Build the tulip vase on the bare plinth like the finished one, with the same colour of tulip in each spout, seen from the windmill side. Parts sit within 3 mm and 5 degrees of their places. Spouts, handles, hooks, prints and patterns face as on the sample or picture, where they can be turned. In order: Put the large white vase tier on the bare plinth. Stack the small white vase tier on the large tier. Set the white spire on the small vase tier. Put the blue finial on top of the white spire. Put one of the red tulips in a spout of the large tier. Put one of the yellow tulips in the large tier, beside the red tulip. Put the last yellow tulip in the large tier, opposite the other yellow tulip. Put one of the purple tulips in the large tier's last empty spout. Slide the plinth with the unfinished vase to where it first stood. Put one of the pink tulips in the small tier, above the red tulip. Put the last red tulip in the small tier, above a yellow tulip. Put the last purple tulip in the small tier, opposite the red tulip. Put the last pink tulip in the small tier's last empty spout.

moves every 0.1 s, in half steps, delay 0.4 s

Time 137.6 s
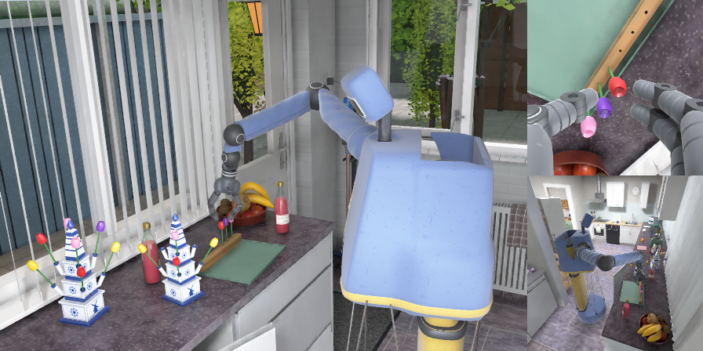C516 R447703791481598507402482490039t500469676i515530678m485530678e552588836

Rt500506499i500496499m500495499
Rt500501500i500499500m500499500
Rt500507498i500494499m500495499
Rt500510496i500491497m500492497
Rt500513495i500489496m500490496
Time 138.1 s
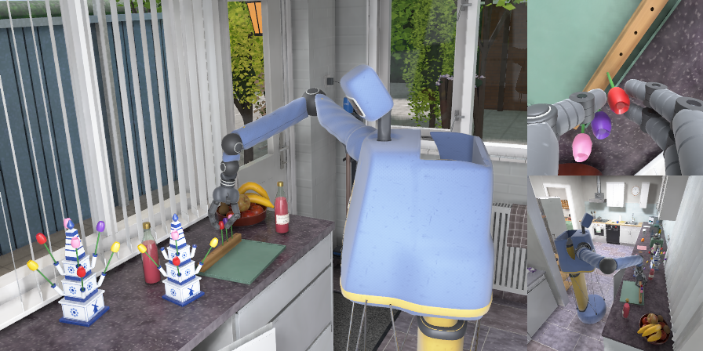C516 R445712792481598506402481489020t500478676i515520678m485521678e550593837

Rm500491497
hold
hold
R501486496
R501470496
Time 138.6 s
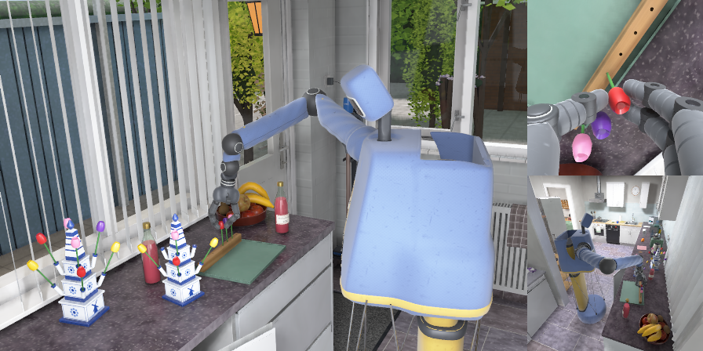C516 R445712792480598506402481489015t500481675i515518677m485518677e550593837

R502450497
R499436497
R486434488501498498500e492468487
R469440477501496496500e466462475
R443446462502494494500e438464463
R423450449500492493500e417466452
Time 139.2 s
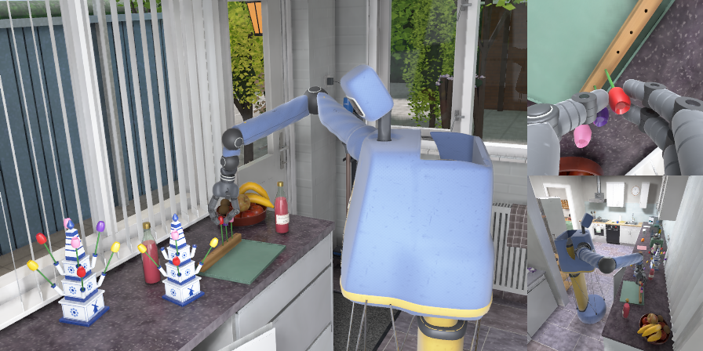C516 R445705792480598506402481489014t500481675i515518677m485518677e551592837

R413454442500490493500e407464441
R413458442500490493500
R416460439500488493500
R418460436500488493500
R421460431500488493500e411478421
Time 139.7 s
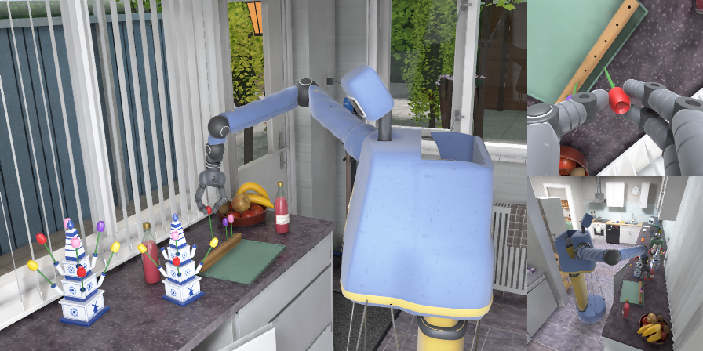C516 R431690783484599505402485484014t500481675i515518677m485518677e540582829

R426460427500488493500e414478416
R432460421500488493500e421464406
R437460417498488492500e426456398
R445456410500488493500e430464396
R452458406500488493500e434482401
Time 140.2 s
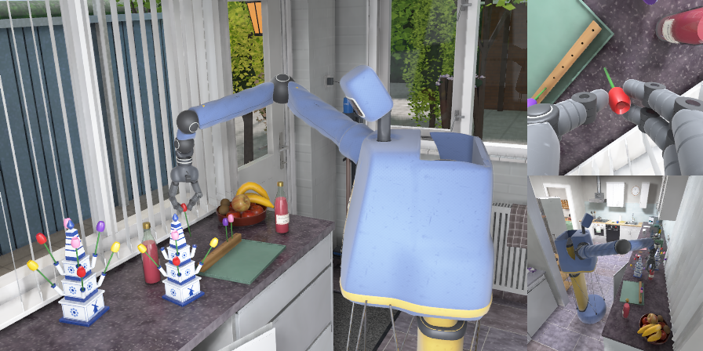C516 R409681767492600503404493473014t500481675i515518677m485518677e515574809

R462462402500490493500e443476397
R468462400499490494500e451464390
R478460396499488494500e456472396
R483460395500488493500e457488402
R486464395498490492500e461484392
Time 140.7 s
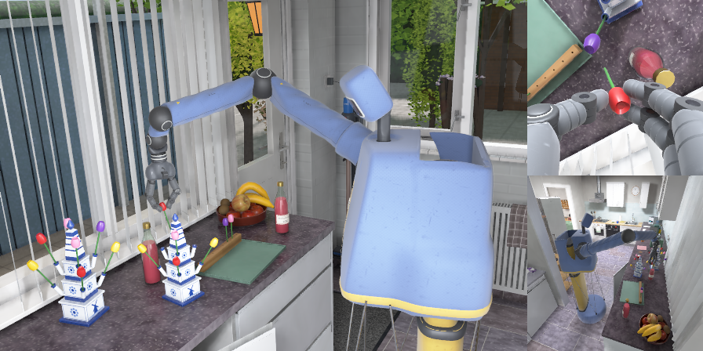C516 R393670744500600502407500463014t500482675i515518677m485518677e497564783

R486468395498490492500e468478385
R490474407499490494500e471486399
R495482425501492496500
R501494452499494497500
R504504476
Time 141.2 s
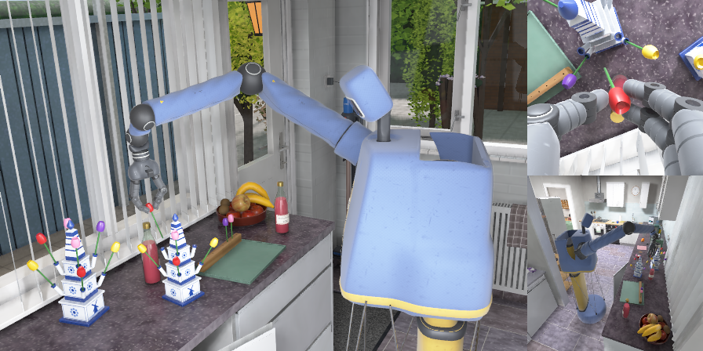C516 R388661717507600501412507454014t500482675i515518677m485518677e486555755

R504506491498500499500
hold
R502498497
hold
hold
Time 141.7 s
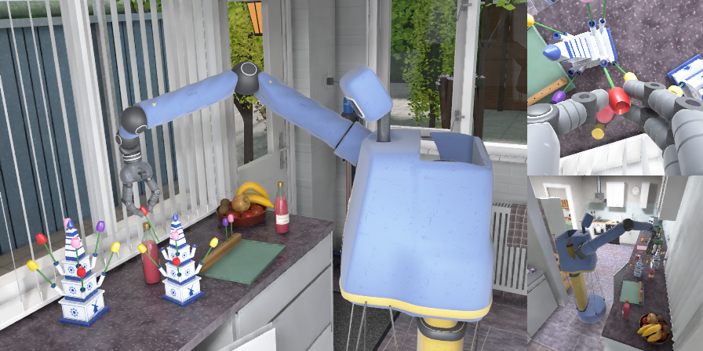C516 R387659703510599502415509449014t500482675i515518677m485518677e483553739

hold
R506504499
R510512499497500501500
R512520501494500501500
R512520503
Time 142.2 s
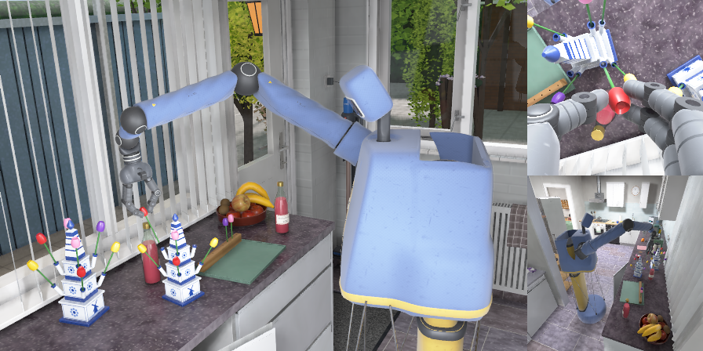C516 R387659703510599501415509449014t500482675i515518677m485518677e482553739

R513520499
R509518497
R509520494
R509522497
R511526498
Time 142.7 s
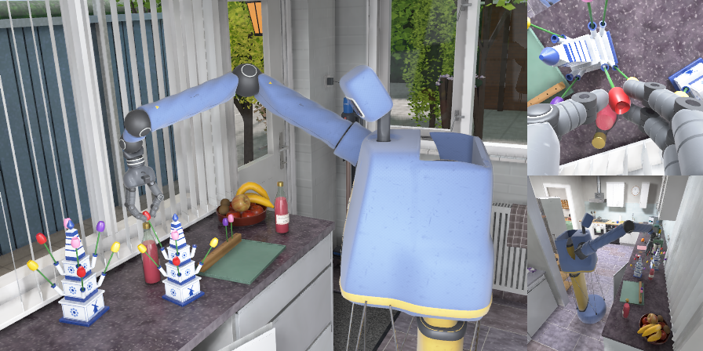C516 R388663703510599499415508449014t500482675i515518677m485518677e483555745

R512528501
R510520499e494512506
R507510497
hold
hold
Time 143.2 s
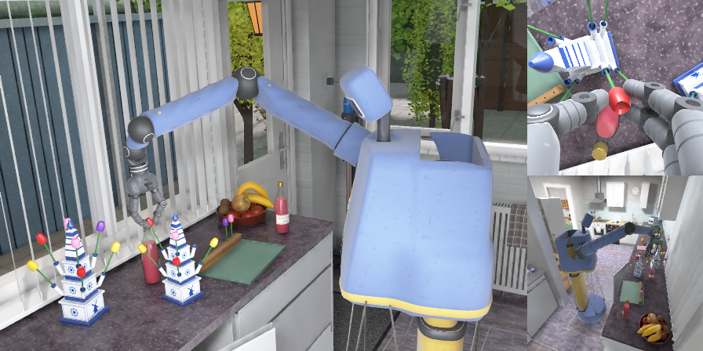C516 R391671703510600499415508449014t500482675i515518677m485518677e482559749

hold
hold
Rt500508497i500492497m500493498
R504500498t500503499i500497499m500498499
R502498497t500499500i500501500m500501500
R502494497t500498500i500502500m500502500
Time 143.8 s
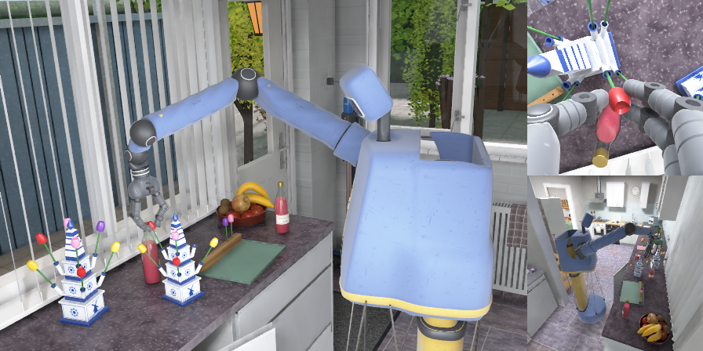C516 R392673704510600499414508449014t500482675i515518677m485518677e482559750

R501484496t500497500i500503500m500503500
R499474497t500496500i500504500m500504500
R500460500500502500500t500491500i500510500m500510500
R503454507t500492501m500508501
R517460528500504500500t500494501
R531470552502506501500e530482542
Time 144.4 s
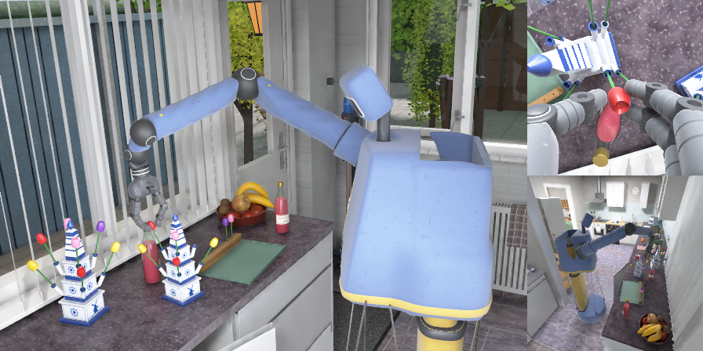C516 R392672704510599499415508449019t500479676i515520678m485520677e482559750

R544482575501510503500m500501500e541484565
R552492585501512503500t500499500
R555498590502512501500
R555502590502512501500e547502582
R555508587502512501500e549504581
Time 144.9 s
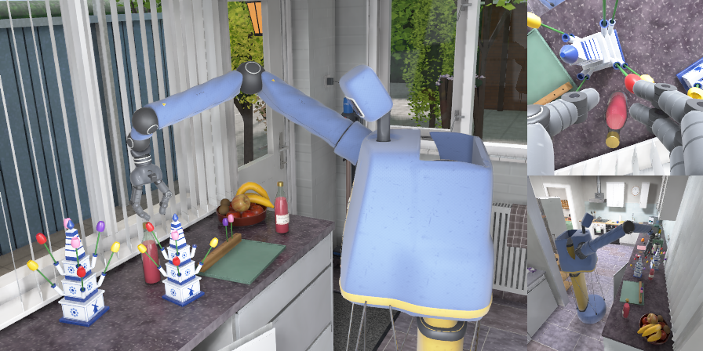C516 R393664708509600498413508451037t500470677i515530678m485529678e487553755

R556512585502512501500e550508579
R555516587502510501500e552512578
R555520587502510501500e552516573
R554524584502512501500e552520570
R554530584502512501500e553524569
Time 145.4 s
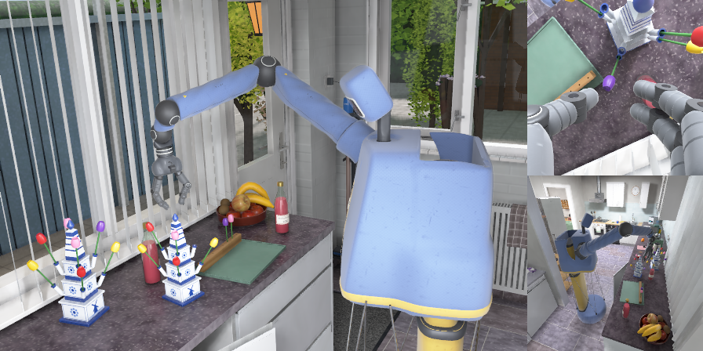C516 R408663734506600498408505461039t500469677i515530678m485530678e502552778

R553532583502510501500e550526565
R551536582502510501500e550530562
R549540581503510502500e550532562
R549544578503510502500e549536559
R550548577502510501500e547538555
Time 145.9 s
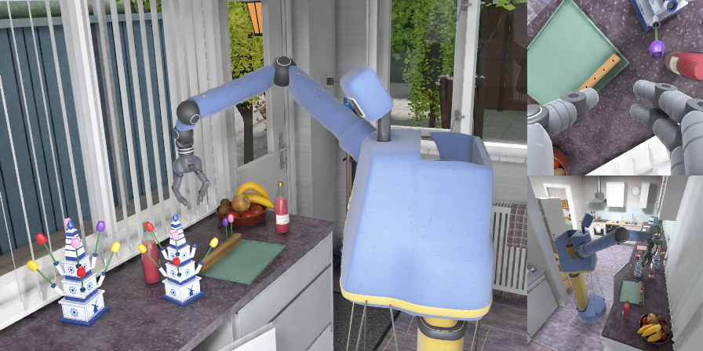C516 R423670758504600498404504471039t500469677i515530678m485530678e518555799

R550552577502512501500e549538552
R547550577501510503500e551556560
R547552574501510503500e552572563
R543550565502508501500e543562550
R535544552502508501500
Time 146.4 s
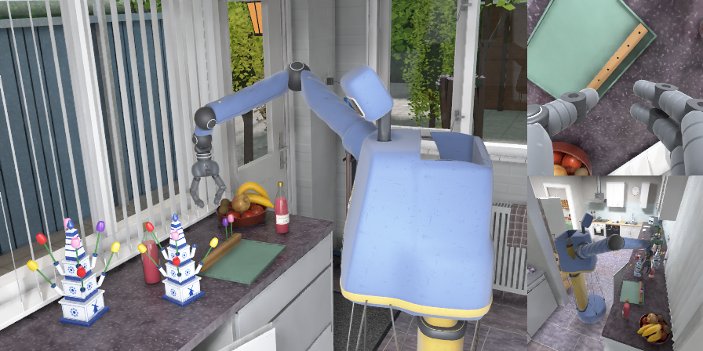C516 R436683781502600499402502480039t500469677i515530678m485530678e532563816

R522532532
R511522512
R504510501
hold
hold
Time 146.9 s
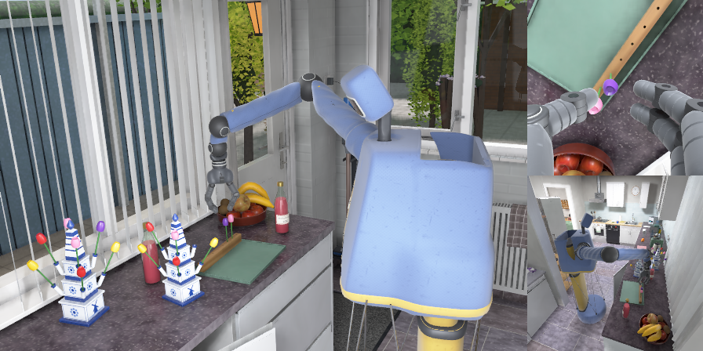C516 R447697800500600499401500489039t500469677i515530678m485530678e546577829

R503496499
hold
hold
R500508493502500501500
R502520489
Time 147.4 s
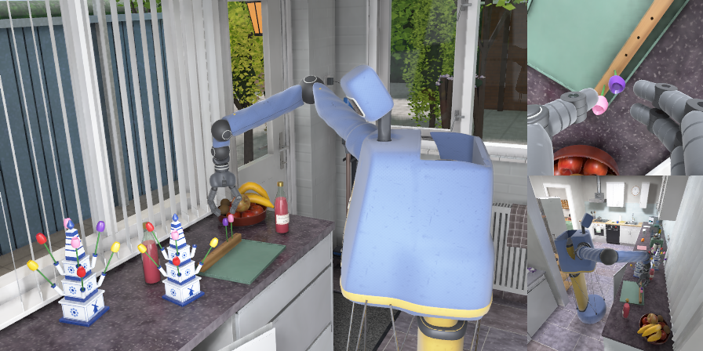C516 R448700802500600499401500490039t500469677i515530678m485530678e547579831

R501538491e488542511
R502548494t500504500i500497501m500496500e488552514
R502542497t500512500i500489501m500488500e491542511
R502526497t500512500i500489500m500488500
R502510497t500502499i500498499m500499499
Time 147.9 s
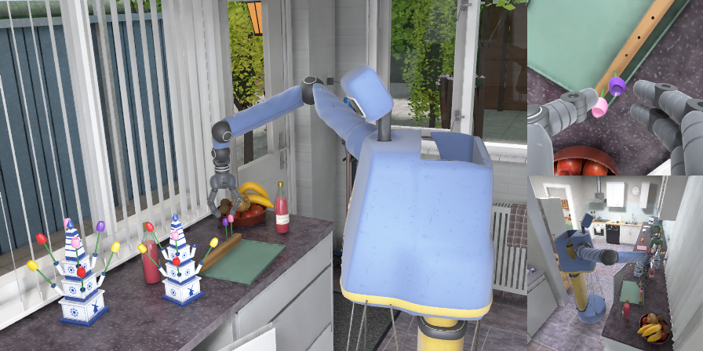C516 R448703801500600500401500490039t500469677i515530678m485530678e546580831

Rt500506498i500494498m500495498
Rt500511496i500491497m500492497
Rt500515495i500488497m500488497
hold
hold
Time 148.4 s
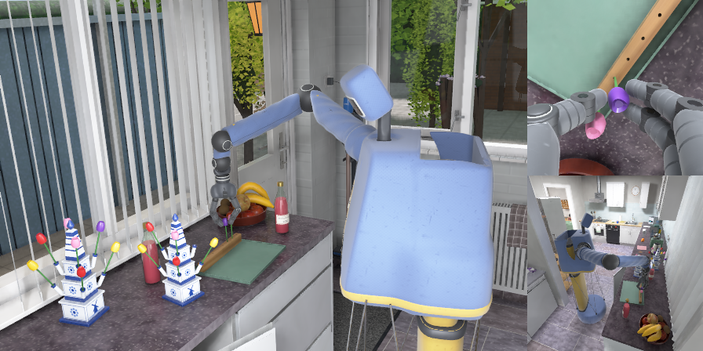C516 R448712801500600500401500490019t500479677i515521678m485520678e544588833

hold
R502484497
R502468497
R502448497
R502434494e507472493
R499430476502500501500
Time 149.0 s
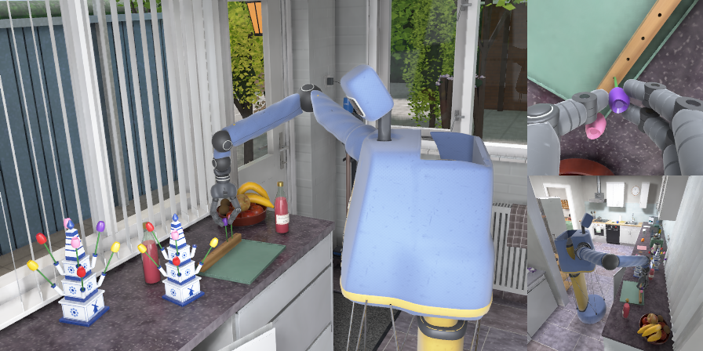C516 R448712801500600500401500490014t500482675i515519677m485518677e545588833

R498434453501500503500
R497440426500500507500
R494444407499500509500e493476488
R496448398499500509500e487474484
R494450393499500509500e482478483
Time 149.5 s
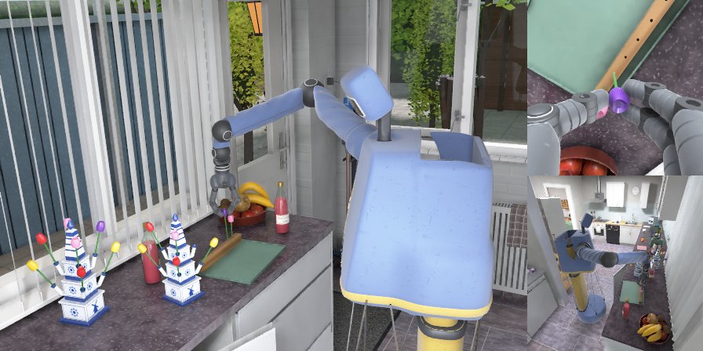C516 R448701801499600500401499490014t500482675i515519677m485518677e547582832

R494454393498500511500e482480483
R495456396498500511500e481480482
R494454393498500511500e477476477
R496454391498500511500e474472473
R496454391498500511500e473472472
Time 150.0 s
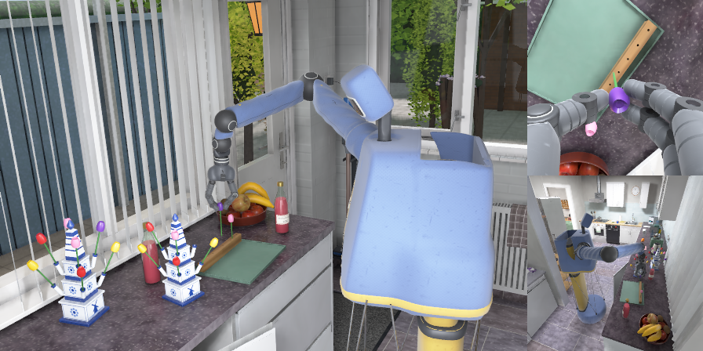C516 R446685776491600500401491490014t500482675i515519677m485518677e545575828

R494454393498500511500e471474471
R494454393498498511500e469472467
R494454393498498511500e468468462
R494456393498500511500e464470460
R494458393498500511500e464472457
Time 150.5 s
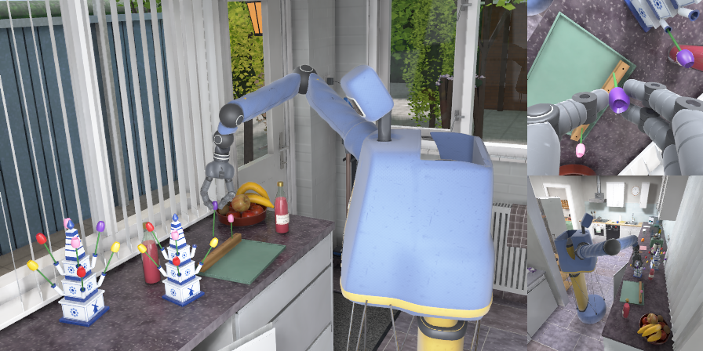C516 R445674751482598500402482490014t500482675i515519677m485518677e537566820

R494466405496500509500e467476459
R493476421497500508500e471482464
R494490448498500506500
R497502472
R499504490
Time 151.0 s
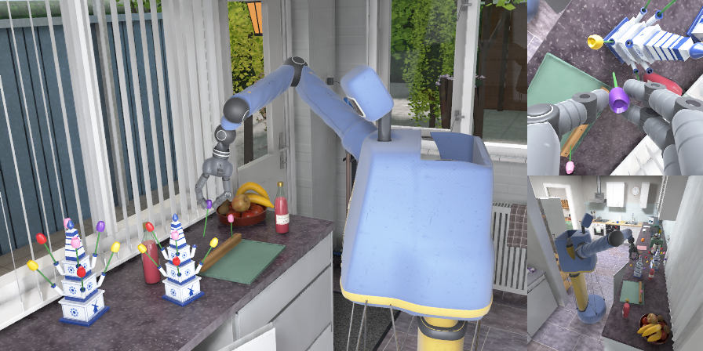C516 R442662720471596498405471490014t500482675i515519677m485518677e527556807

hold
hold
hold
hold
hold
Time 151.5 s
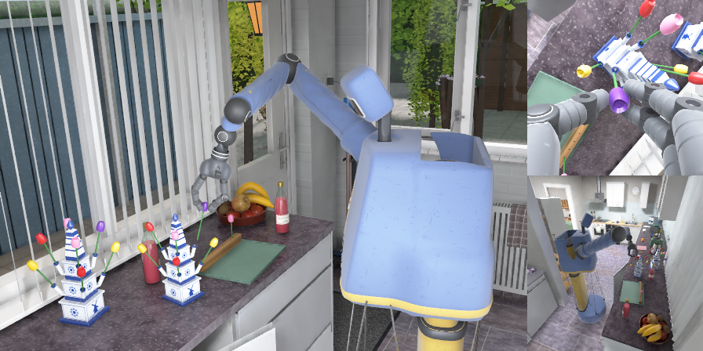C516 R440660708467594497406467491014t500482675i515519677m485518677e521553800

R499506497499498502500
R498514496498498506500
R498520496
R496522495499500504500
R496522495
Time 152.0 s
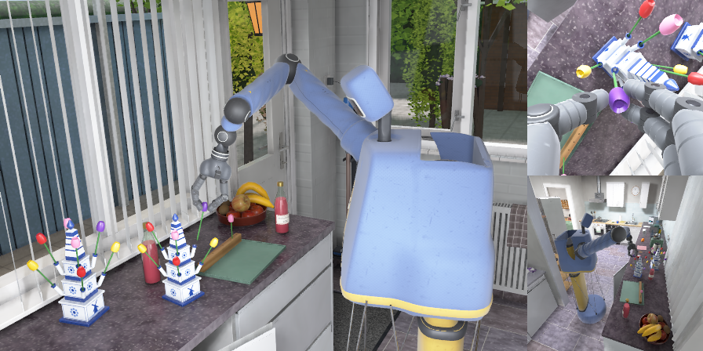C516 R440660708467594497406467491014t500482675i515519677m485518677e521553800

R495520497
R495520497e493514507
R493522496e491514503
R493524496e488518504
R493526496e487522506
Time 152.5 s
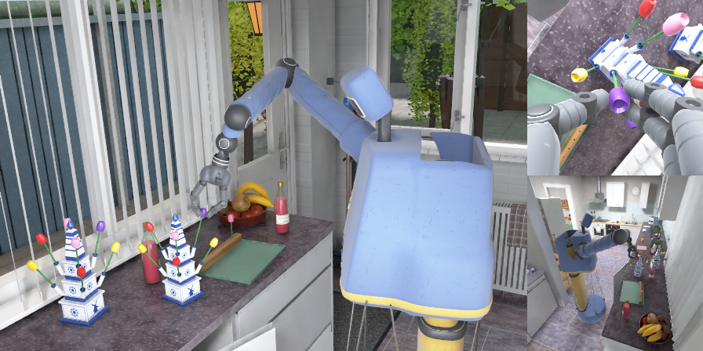C516 R439666708464593496407464490014t500482675i515519677m485518677e519557802

R495520497e491518506
R498510496
R501502496
hold
hold
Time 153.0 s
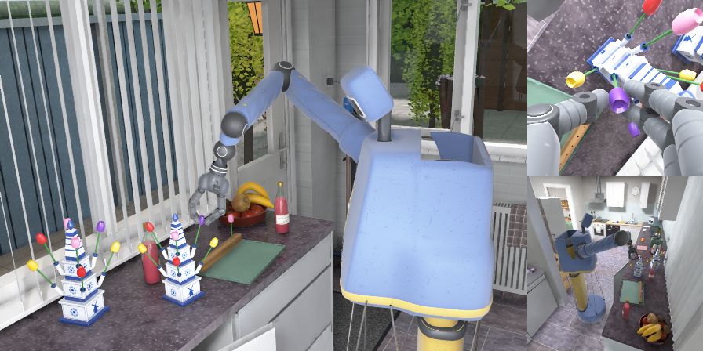C516 R436673707464593496407464490014t500482675i515519677m485518677e516560801

R501500498t500506498i500495498m500495498
Rt500501500i500499500m500499500
Rt500499500i500502500m500502500
R502494497t500497500i500503500m500503500
R507484497t500496500i500504500m500504500
R511474498t500491500i500508500m500508500
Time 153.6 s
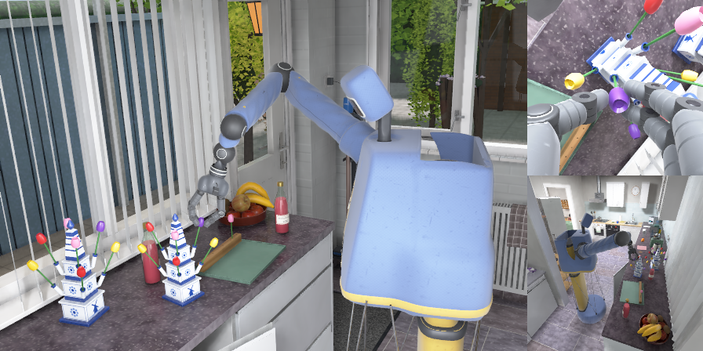C516 R436674707464593496407464490015t500481676i515519677m485518677e515561801

R516464501t500491500i500508500m500509500
R519460508
R520470528499498497500e539494528
R519488554500498493500t500498500e546508543
R517506579501500491500e551524553
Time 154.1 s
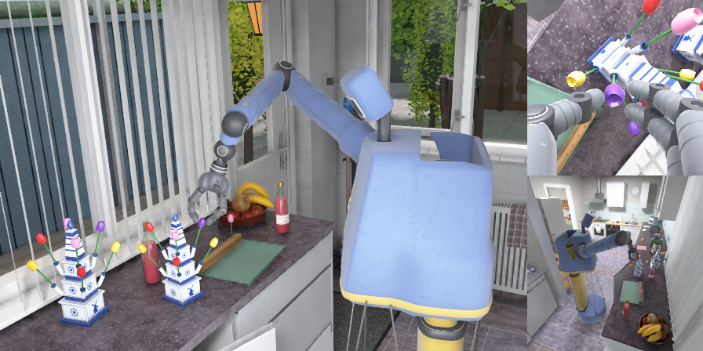C516 R437671708464593496407464491029t500474676i515526678m485525678e516560801

R514518594502502489500e550534558
R514526598502500489500e550538555
R512528597502500489500e548538551
R512530597502500489500e545538547
R513528595502500489500e543534543
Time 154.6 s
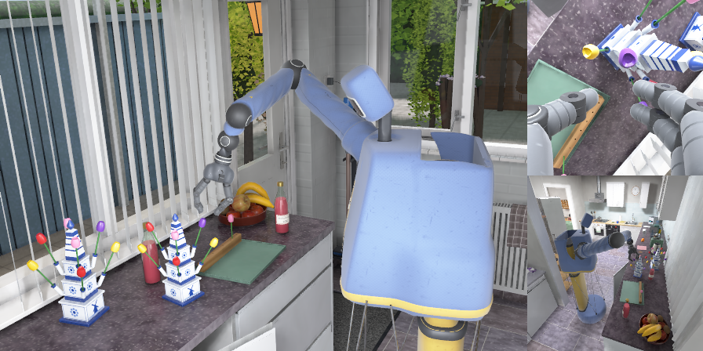C516 R442668722468595496406468490039t500469676i515530678m485530678e527560810

R513528595502500489500e541534539
R512530597502500489500e539536535
R511530599504502491500e535532531
R512530597504502491500e531528526
R513530595502500489500e529524522
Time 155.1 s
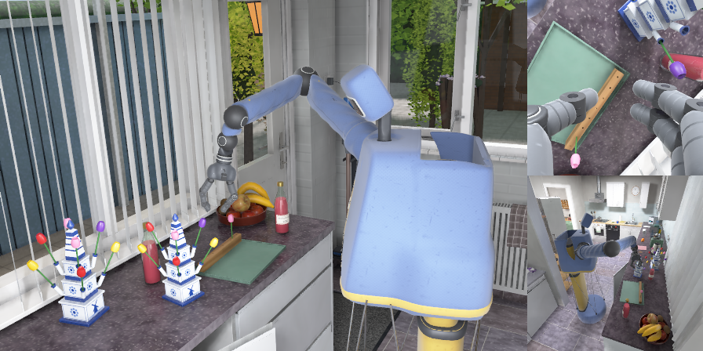C516 R445676749478597496403477489039t500468676i515530678m485530678e540569823

R513530595502500489500
R512528597504500491500
R514530598505500489500
R512532597504500491500e509520511
R512532594504502491500e504518508
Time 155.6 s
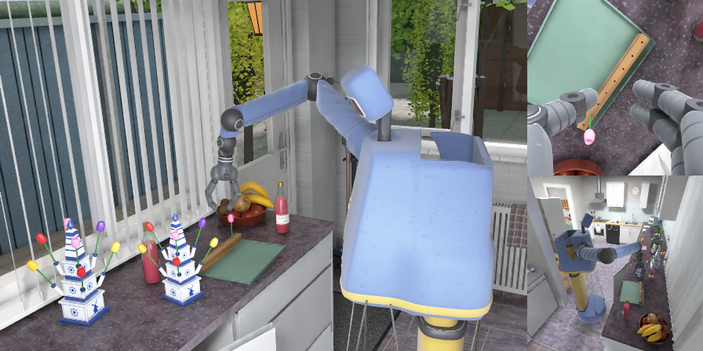C516 R448684773486599497402486489039t500468676i515530678m485530678e550576831

R509530583504502491500e504516508
R511530567503500492500e497518505
R506524542
R504518519
R502508504503500499500
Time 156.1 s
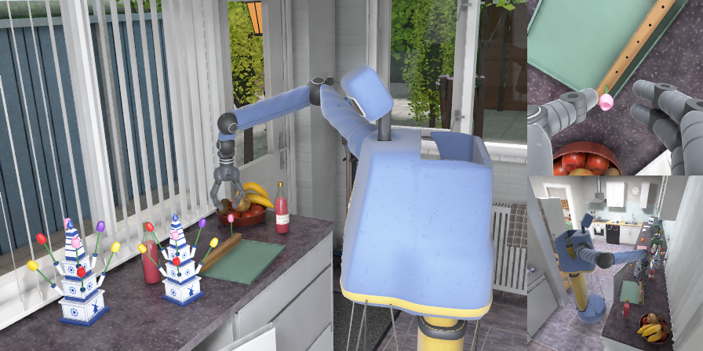C516 R452695803497600499401497490039t500468676i515530678m485530678e554582835

hold
hold
R502496497
R502498497
R505508496
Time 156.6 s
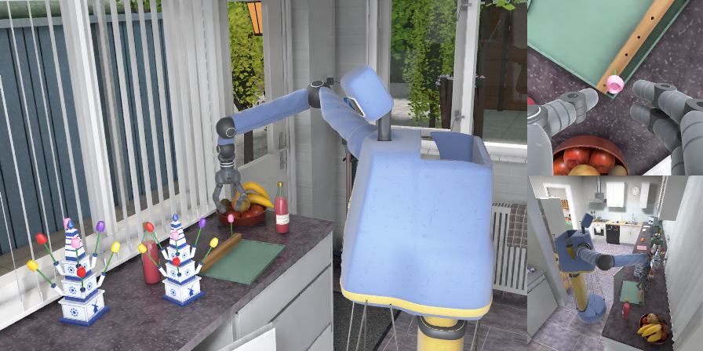C516 R453700811500600499401500489039t500468676i515530678m485530678e554585836

R507520493
R507536493500502500500
R503544495t500503500i500497500m500497500
R502540497t500511500i500489500m500489500e489520502
R502526497m500489501e493510500
R503512495t500504500i500498500m500498500
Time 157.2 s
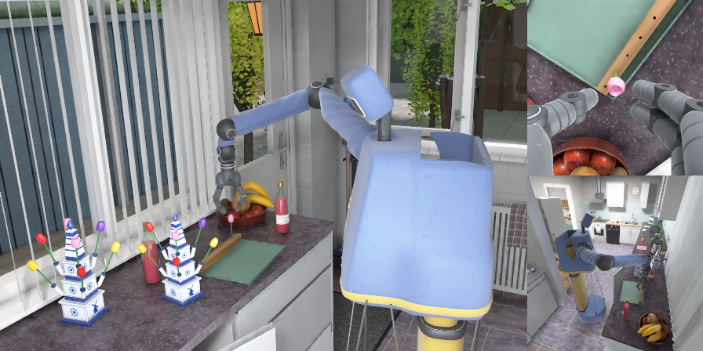C516 R453703811500600500401500489039t500468676i515530678m485530678e554586836

Rt500503499i500497499m500497499
R502496497t500502500i500497500m500496500
Rt500502500i500498500m500497500
Rt500507498i500495499m500495499
Rt500512495i500491496m500492496
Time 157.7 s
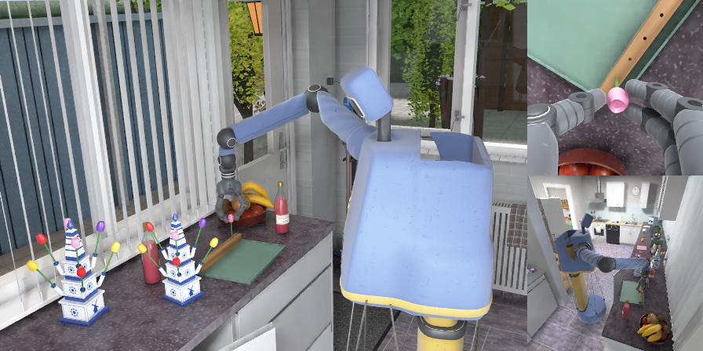C516 R453712811500600500400500490021t500478676i515521678m485521678e552590837

Rt500512495m500491496
Rt500512496i500490497m500491497
R502494497i500490497
R501484498
R501470498m500491497
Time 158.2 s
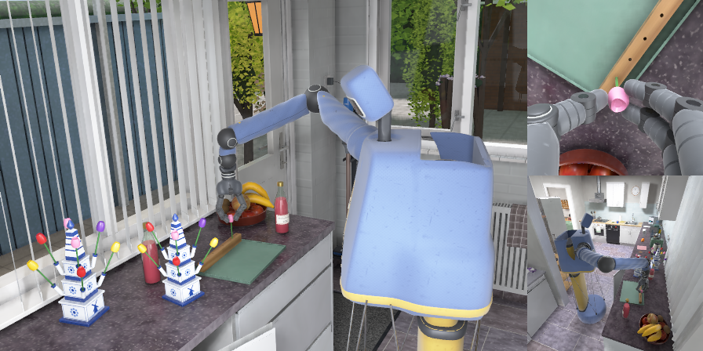C516 R454712811500600500400500490016t500481676i515519678m485518678e552590837

R502450497
R500434493
R497430479498500499500e501470491
R492436458497500498500
R485438432494500498500
R479444412491500499500
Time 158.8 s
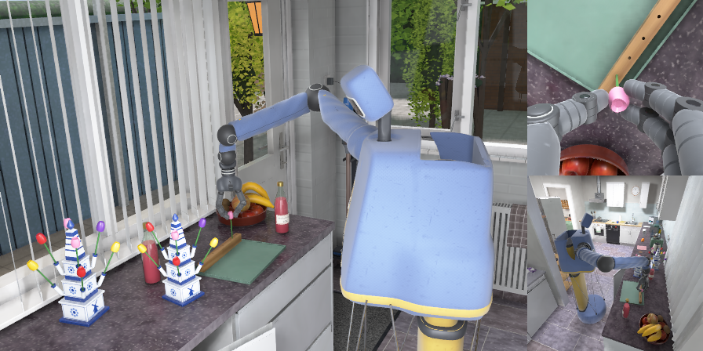C516 R454706811500600500400500490014t500482675i515519677m485517677e554588837

R476448402491500499500e466480479
R477452401489500498500e462476474
R473452400488500499500e460478473
R467452401488500499500e457482474
R462452405488500499500e452484471
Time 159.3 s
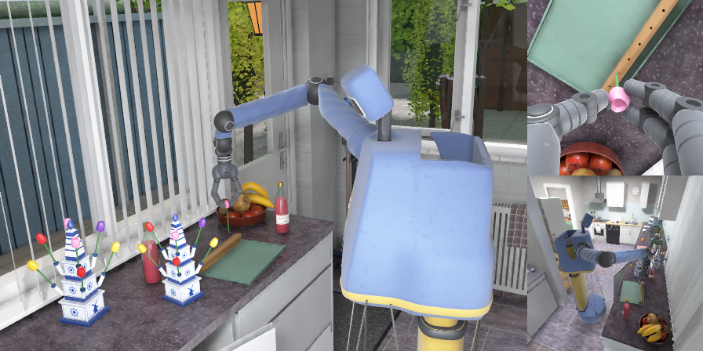C516 R450690798500600495400500490014t500482675i515519677m485517677e551581833

R457452406488498499500e449486468
R450452409488498499500e447486465
R445454413488500499500e443490462
R440454417488500499500e441492458
R437456422488500499500e441492456
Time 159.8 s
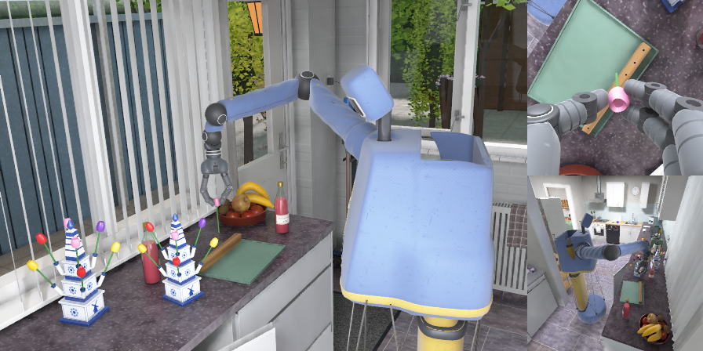C516 R442678772501599487400500490014t500482675i515519677m485517677e540573825

R431454423488500499500e438492452
R432458426488500499500e438496452
R438466430490500501500e443500455
R450478442492500502500e454504465
R469490460
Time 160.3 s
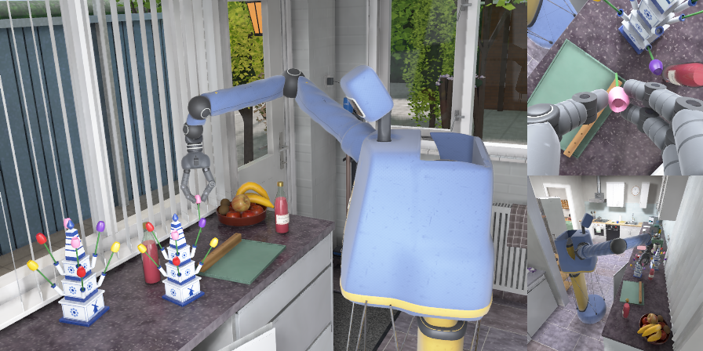C516 R426666749503597477401500489014t500482675i515519677m485517677e524569813

R487500477497502501500
R498502489
R501500496499500502500
R502498497
hold
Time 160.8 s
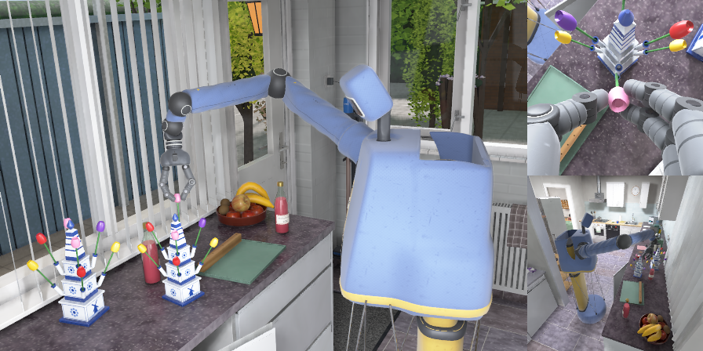C516 R411659733503595469401500489014t500482675i515519677m485517677e511567802

hold
R502506494
R504514491
R506520492499500502500
R506520492i500489496m500492498
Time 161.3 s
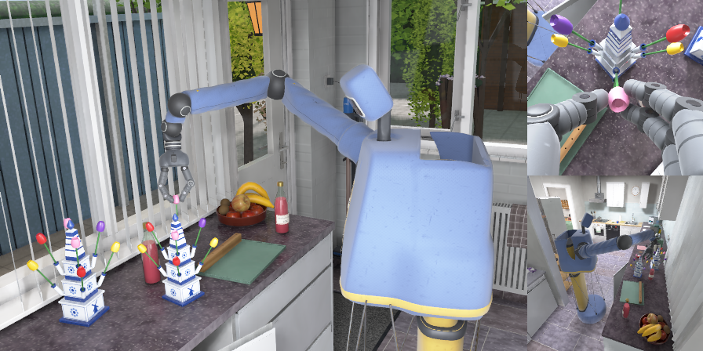C516 R411659732503595469401500490014t500482675i515519677m485517677e510568802

R504518491
R503518488
R503520488
R503522488
R502524487
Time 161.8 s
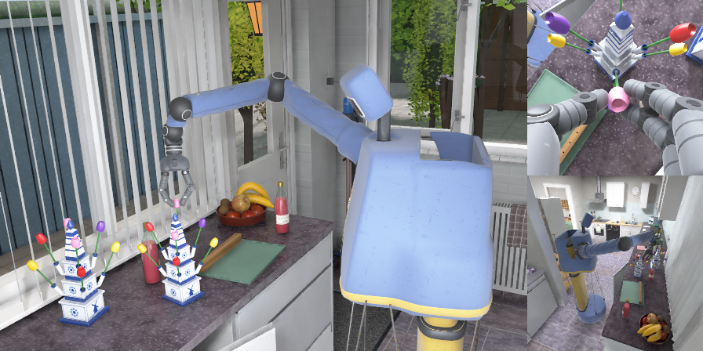C516 R411664731502595468401499490014t500482675i515519677m485517677e510571804

R502526487e491516499
R502522489
R503512492
R503502495
hold
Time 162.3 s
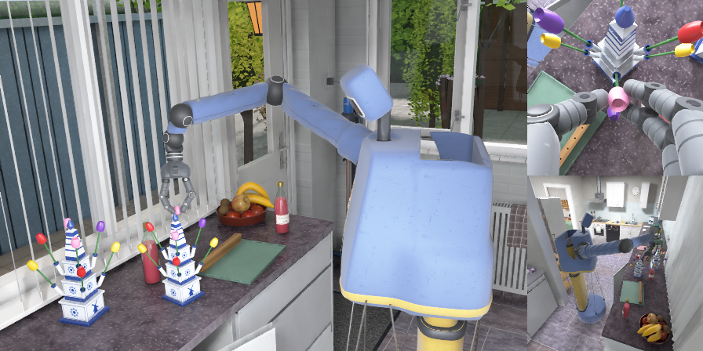C516 R411670729502595468401499490014t500482676i515519677m485517678e508575804

hold
hold
Rt500506498i500494498m500496499
R501498496t500501500i500499500m500499500
R502498497t500499500i500502500m500502500
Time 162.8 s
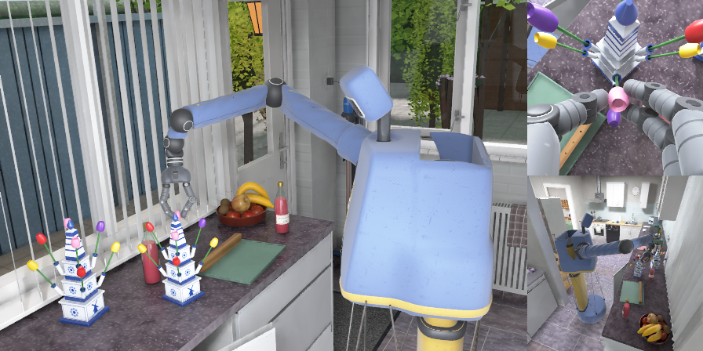C516 R411674728502595468401499490014t500482676i515519677m485517678e508576804

R502494497t500497500i500503500m500503500
R503488499t500496500i500504500m500504500
R502476504t500491500i500508500m500510500
R501456510t500491500i500508500m500510500
R500438514
R501420513t500496500e512458486
R502408508e512450482
